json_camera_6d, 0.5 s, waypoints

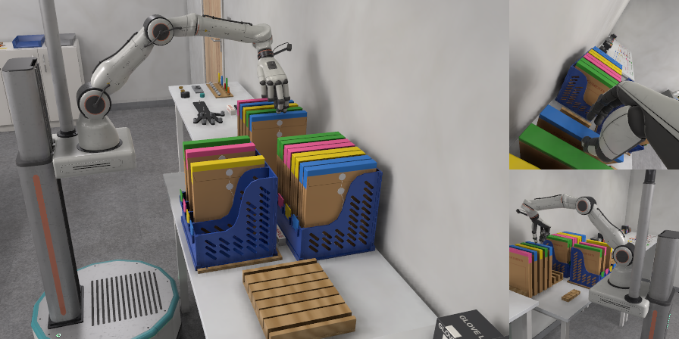R 98 -253 1968, 6 90 43, 27 41 -87, 36, tips 22 38 177, 34 95 178, 9 96 178, -14 57 94, -30 56 85. Base. Camera 958, 0 -91 -42
{"arm": {"position": [0.098, -0.253, 1.968], "rotation": [0.962, -0.166, 0.216, 0.266, 0.406, -0.874], "gripper": 0.036, "thumb": [0.022, 0.038, 0.177], "index": [0.034, 0.095, 0.178], "middle": [0.009, 0.096, 0.178], "ring": [-0.014, 0.057, 0.094], "little": [-0.030, 0.056, 0.085]}, "base": [0.000, 0.000, 0.000]}

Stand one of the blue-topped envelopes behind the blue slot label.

{"arm": {"position": [0.098, -0.223, 1.982], "rotation": [0.963, -0.164, 0.214, 0.264, 0.406, -0.875], "gripper": 0.037, "thumb": [0.022, 0.037, 0.177], "index": [0.034, 0.095, 0.178], "middle": [0.009, 0.096, 0.178], "ring": [-0.014, 0.057, 0.094], "little": [-0.030, 0.056, 0.084]}, "base": [0.000, 0.000, 0.000]}
